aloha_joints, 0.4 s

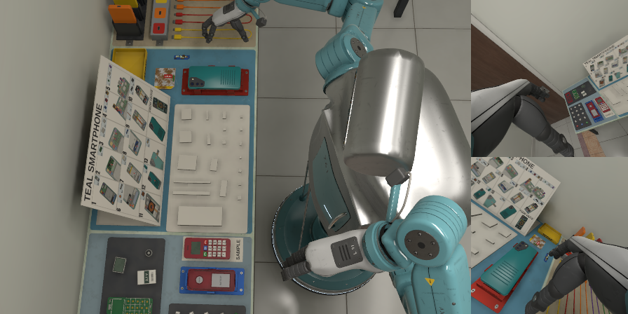R joints -43 39 59 115 72 -65 -2, 265 -549 960, 5 16 -99, 96 -28 1, 96, tips 15 -12 123, 21 101 126, 4 106 125. L joints 166 42 -82 97 121 -115 64, 256 198 1483, 0 0 -100, -100 0 0, 96, tips 15 12 123, 21 -106 124, 4 -106 125. Torso joints 364. Base. Camera 387 268 2296, -4 -32 -95, -97 24 -4
[2.891, 0.738, -1.438, 1.692, 2.115, -2.012, 1.112, 1.00, 0.015, 0.012, 0.123, 0.021, -0.106, 0.124, 0.004, -0.106, 0.125, -0.747, 0.684, 1.027, 2.012, 1.252, -1.135, -0.027, 1.00, 0.015, -0.012, 0.123, 0.021, 0.101, 0.126, 0.004, 0.106, 0.125, 0.364, 0.000, 0.000, 0.000]

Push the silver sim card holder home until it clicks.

done
